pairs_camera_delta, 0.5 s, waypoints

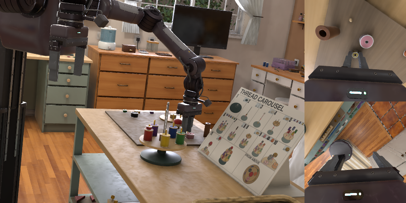R -218 -71 1119, -13 97 22, -33 17 -93, 110. L 147 125 1903, -13 97 22, -73 6 -68, 20. Base. Camera 542, 13 -97 -22

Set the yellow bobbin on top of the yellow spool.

R: position x=+0 y=+0 z=+1 rotation rx=+0.0 ry=+0.1 rz=+0.0 | L: position x=-1 y=-42 z=-68 rotation rx=+0.0 ry=+0.0 rz=+0.1 grip=-20 | base forward=+0 left=+0 turn_left=+0.0
